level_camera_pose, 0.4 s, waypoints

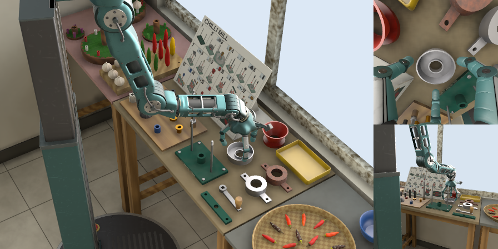R 192 1540 1544, 0 100 0, -76 0 -65, 100, tips 0 -60 153, 50 29 153, -50 29 153. Base. Camera 1590, 0 68 73, 100 0 0
R548885636500600500424500435100t500500500i500500500m500500500 B500500500

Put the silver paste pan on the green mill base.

R548889636500600500424500435101t500504500
